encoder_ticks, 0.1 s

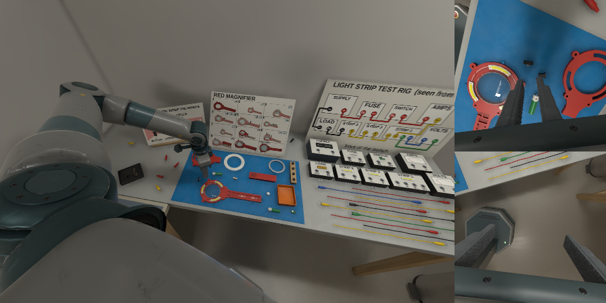R joints -15 124 15 121 -62 72 -145, 449 -426 431, 0 0 -100, 0 -100 0, 128. L joints 65 66 -100 116 -115 66 19, 444 385 50, 0 0 -100, 60 80 0, 23. Torso joints 898. Base. Head 33 50. Camera 119 42 756, 54 35 -77, 55 -84 0
1879,3457,2221,3421,1341,2867,401,128,2786,2805,912,3370,737,2797,2269,23,898,0,0,2048,2426,2616

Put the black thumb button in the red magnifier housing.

1879,3457,2221,3421,1341,2868,400,128,2801,2806,886,3320,758,2763,2109,21,897,0,0,2048,2425,2616
